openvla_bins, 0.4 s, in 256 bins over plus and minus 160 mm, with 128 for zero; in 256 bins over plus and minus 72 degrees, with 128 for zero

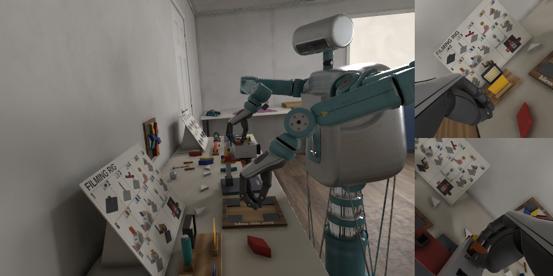R 130 12 1149, 6 98 19, -100 6 2, 15, tips 14 31 124, 23 61 126, 6 61 125. L 125 162 674, 8 98 19, 99 -6 -9, 0, tips 14 -44 124, 24 -51 125, 6 -53 125. Base. Camera 454, -8 -98 -19

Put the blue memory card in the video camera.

127 109 125 128 128 128 81 128 122 128 128 134 128 128 135 128 128 128 128 128 128 128 0 128 128 128 128 128 128 128 128 128 128 128 128
